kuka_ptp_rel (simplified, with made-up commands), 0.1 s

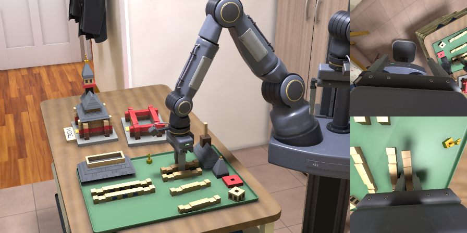R joints 46 20 -13 113 -12 30 3, 249 -508 24, 0 0 -100, -78 -62 0, 18. L joints -48 30 -1 80 -13 85 50, 373 -58 319, 0 0 -100, 0 -100 0, 110. Torso joints 579. Base. Camera 1584 -170 838, -88 -23 -42, -25 97 -1

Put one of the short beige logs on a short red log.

R: PTP_REL {A1 0.71, A2 -1.90, A3 -0.01, A4 -0.55, A5 0.40, A6 2.30, A7 -1.27}
R: GRIP(7.6)
